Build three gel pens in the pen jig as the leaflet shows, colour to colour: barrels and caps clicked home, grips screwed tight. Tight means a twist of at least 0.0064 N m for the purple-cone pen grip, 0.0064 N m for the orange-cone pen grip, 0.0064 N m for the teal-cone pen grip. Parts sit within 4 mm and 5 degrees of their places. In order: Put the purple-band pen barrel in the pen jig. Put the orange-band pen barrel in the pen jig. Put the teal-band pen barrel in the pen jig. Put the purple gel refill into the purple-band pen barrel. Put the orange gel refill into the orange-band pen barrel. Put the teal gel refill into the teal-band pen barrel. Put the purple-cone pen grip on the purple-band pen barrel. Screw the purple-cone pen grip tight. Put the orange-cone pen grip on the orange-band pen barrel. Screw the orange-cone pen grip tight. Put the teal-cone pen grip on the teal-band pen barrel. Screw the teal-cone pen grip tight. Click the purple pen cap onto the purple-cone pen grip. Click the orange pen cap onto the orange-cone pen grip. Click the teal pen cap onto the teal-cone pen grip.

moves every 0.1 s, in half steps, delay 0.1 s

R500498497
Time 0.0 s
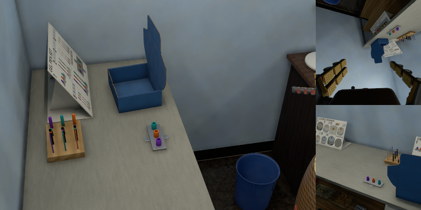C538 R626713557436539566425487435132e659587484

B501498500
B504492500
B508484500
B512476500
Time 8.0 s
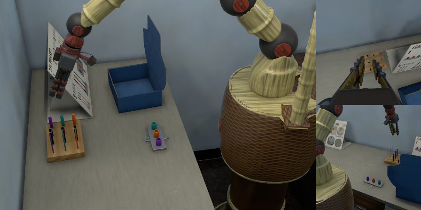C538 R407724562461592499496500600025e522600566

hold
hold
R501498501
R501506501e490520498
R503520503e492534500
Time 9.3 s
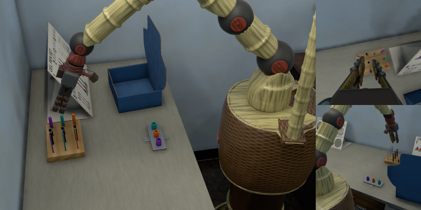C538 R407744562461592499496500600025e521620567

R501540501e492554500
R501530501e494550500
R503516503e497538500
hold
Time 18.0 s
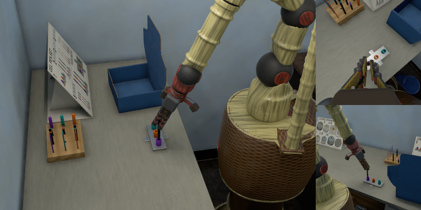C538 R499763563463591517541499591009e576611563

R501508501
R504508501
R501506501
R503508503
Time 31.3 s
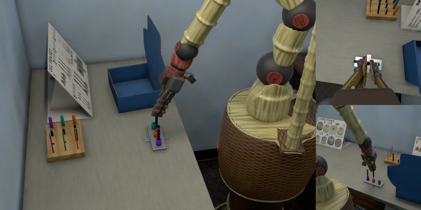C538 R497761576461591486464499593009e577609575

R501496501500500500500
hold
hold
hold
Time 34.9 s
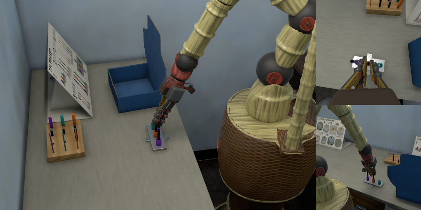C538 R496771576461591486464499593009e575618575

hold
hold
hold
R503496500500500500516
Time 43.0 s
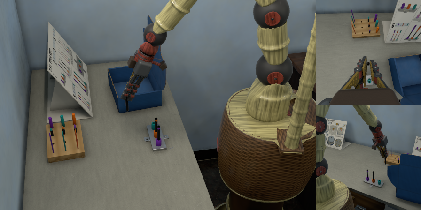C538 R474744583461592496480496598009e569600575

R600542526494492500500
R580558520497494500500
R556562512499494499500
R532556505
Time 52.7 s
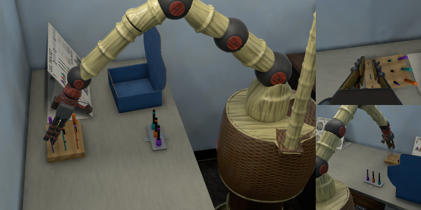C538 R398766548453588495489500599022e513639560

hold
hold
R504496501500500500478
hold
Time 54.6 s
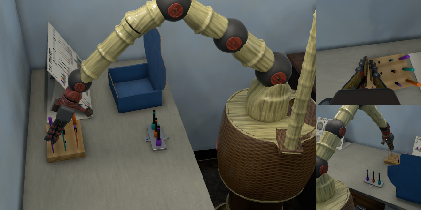C538 R399767548453588496489499599003e513639560

hold
R501478501
R503460500
R506442500
R514436497497502500500
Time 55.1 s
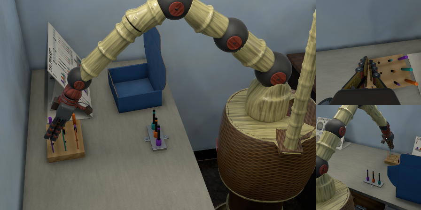C538 R399762548453588496490499599003e515636560

R533426491499504499500
R555418485500508500500
R577418484499510501500
R591424487496512501500
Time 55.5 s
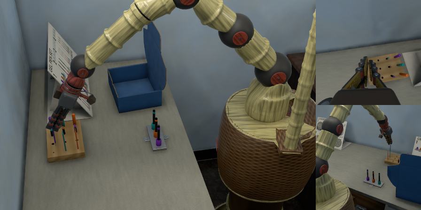C538 R407747545452588497494500600003e528623559

R596432496494512500500
R597438506493514498500
R602446513492514497500
R604450519490514496500
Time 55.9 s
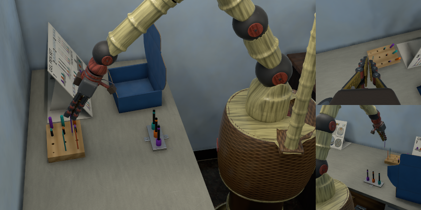C538 R426734545451587497503505600003e547609561

R609456523490514496500
R610460527493514496500
R613468530497512494500
R613474530499512493500
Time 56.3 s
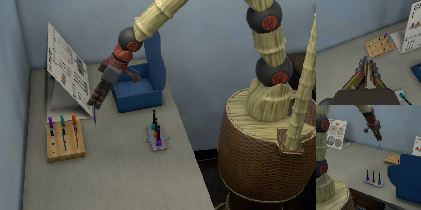C538 R449725550452588497512510599003e567600564

R613482530503510494500
R614488529506510494500
R615496528510510496500
R614504526511512497500
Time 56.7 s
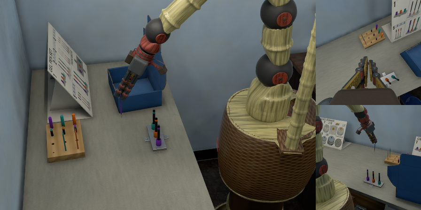C538 R472722556454589502520508598003e587596567

R613518525511512500500
R609530523510510499500
R589544520507508499500
R563554514503506500500
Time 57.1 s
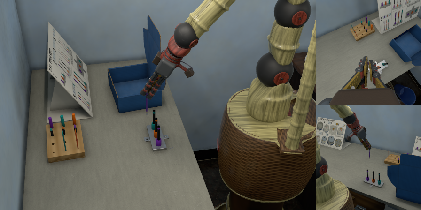C538 R494727562454588512527500596003e601596569

R535554508
R514540503499502499500
R504520501
hold
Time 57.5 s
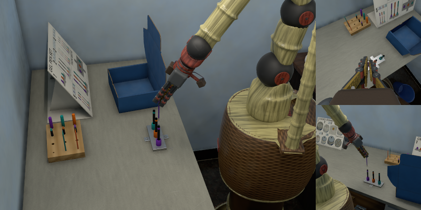C538 R500737563455588514529500596003e597597568

hold
hold
hold
R501498501
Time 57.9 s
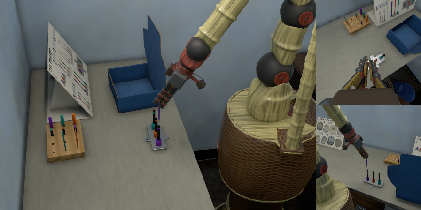C538 R500737563455588514529500596003e597597568

R501500501
R503504503501500501500
R503506503
R503508503501500501500
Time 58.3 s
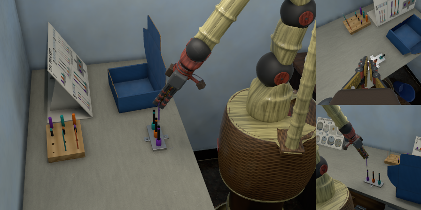C538 R500739563454588515529499596003e597598568

R503508503
R503508503
R501506501
R504508501
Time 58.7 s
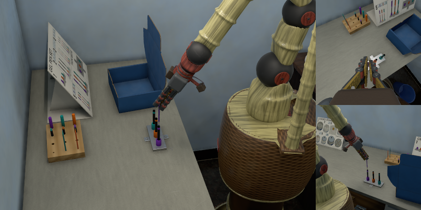C538 R500741563454588515530499596003e595599568

R504508501
R503508503
R503498503
hold
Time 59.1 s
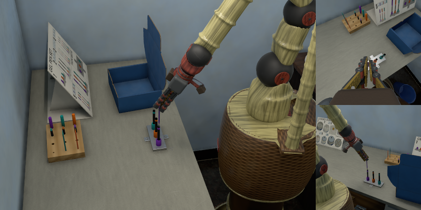C538 R500742563454588515529499596003e595600567

R501498501
hold
hold
hold
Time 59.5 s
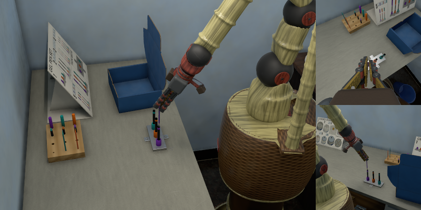C538 R500742563454588515530499596003e595600567

R501496501500500500500
R501490501
R501482501
R501478501
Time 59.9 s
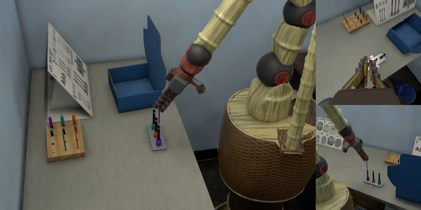C538 R500741563454588515529499596003e596599568

R503478500501500499500e513496502
Re508500500
R501492501
hold
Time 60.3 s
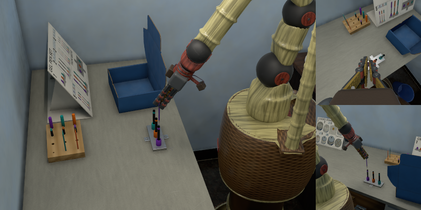C538 R500738563455588516529498596003e598599568

hold
hold
hold
R503500503
R501504501
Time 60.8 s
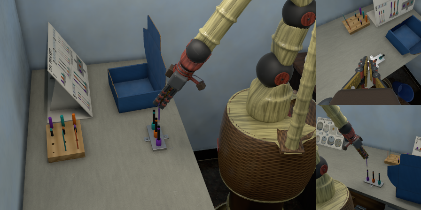C538 R500738563455588516529498596003e598599568

R500506503
R500506503
R501508504
R503508503
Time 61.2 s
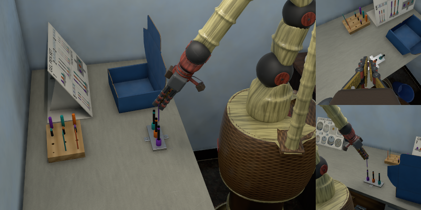C538 R500740563455588516530498596003e596600568

R503506503
R503506500
R501506501
R501508501
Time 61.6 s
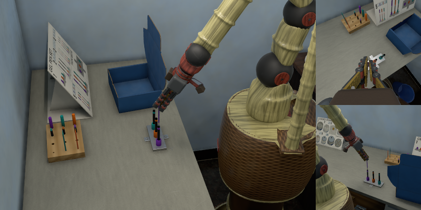C538 R500742563455588516530498596003e595601567

hold
R504500501
hold
hold
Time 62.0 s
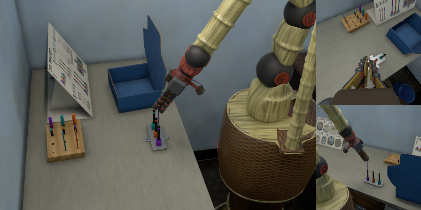C538 R500743563455588516530498596003e594601567

hold
R501514501
R501532501
R503548503
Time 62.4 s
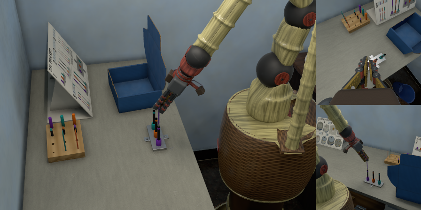C538 R500746563455588516530498596003e592603567

R503552503
R504554501
R504550501
R504544501
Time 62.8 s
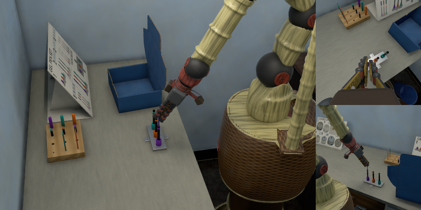C538 R499757563455588516530498595003e588612566

R503532503
R501516501
hold
hold
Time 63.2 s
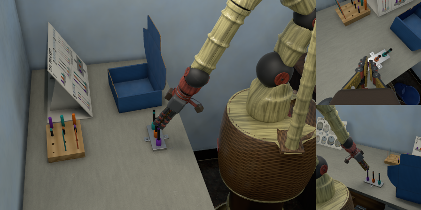C538 R500763563454588516530498596003e587616566

hold
hold
R501498501500500500516
hold
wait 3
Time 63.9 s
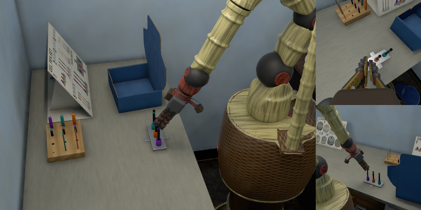C538 R500763563455588516530498596005e587616565

hold
hold
hold
hold
